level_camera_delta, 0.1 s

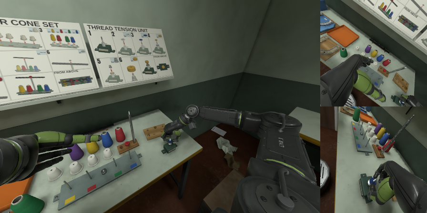R 56 484 426, -5 99 -14, -99 -3 11, 9, tips 17 29 107, 18 63 108, 6 43 69, -10 41 60, -22 41 55. L -208 218 198, 43 58 69, 90 -36 -25, 96, tips 15 12 123, 21 -106 124, 4 -106 125, -13 -107 122, -28 -104 102. Base. Camera 1323, 0 50 86, 100 0 0

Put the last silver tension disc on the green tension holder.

R499505500500500500497t500501498i500497499m500500501r500500500l500500500 L500500500500500500500 B500500500
